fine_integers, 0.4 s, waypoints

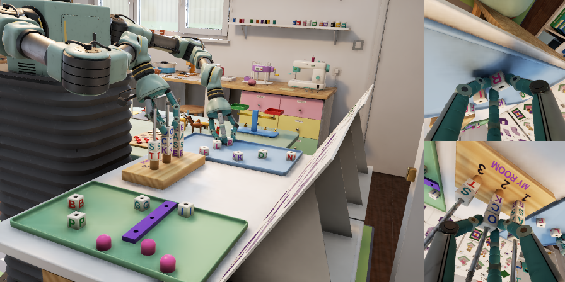R 436 -47 133, 51 1 -86, 0 100 1, 20, tips 0 -31 148, 10 6 148, -10 7 147. L 483 267 28, 40 -30 -87, 59 80 0, 22, tips 0 30 148, 11 -7 148, -11 -7 148. Base. Camera 959 -946 395, -38 88 -28, 91 41 5
43589,-4743,13268,85,26054,104,2019,0,-3076,14762,977,649,14772,-972,670,14743,48252,26717,2789,8260,25022,-2174,2156,0,3038,14788,1081,-744,14834,-1066,-714,14831,0,0,0

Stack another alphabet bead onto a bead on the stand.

43603,-4745,13269,85,26052,103,2672,0,-3475,14662,1277,749,14772,-1272,770,14743,48257,26684,2720,8262,25027,-2187,681,0,2117,14507,809,-162,14612,-788,-135,14607,6,-1,-1
